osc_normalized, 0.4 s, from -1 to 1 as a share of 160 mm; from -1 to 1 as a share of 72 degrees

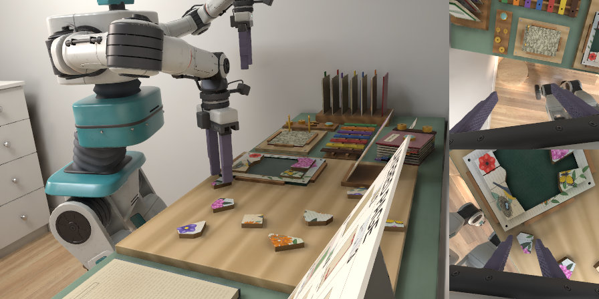R 344 -171 845, 0 0 -100, 58 -81 0, 54. L 370 328 1054, 0 0 -100, 0 -100 0, 128. Base. Camera 518 -1116 1203, -16 94 -30, 99 15 -7

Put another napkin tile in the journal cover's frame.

[0.002, -0.002, -0.054, 0.006, 0.003, 0.007, 0.16, 0.000, 0.000, 0.000, 0.000, 0.000, 0.000, -1.00, 0.000, 0.000, 0.000]
